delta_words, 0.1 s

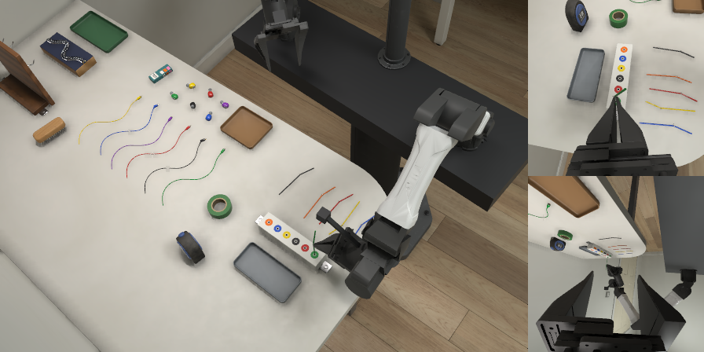R -79 1009 942, 15 56 -81, 97 6 22, 75. L -21 1097 476, -57 76 31, 46 -1 89, 2. Camera 1190, -11 85 52, 99 13 0

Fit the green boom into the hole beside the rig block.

R right 0 L down 8 near 1 tipaway 0 close 2
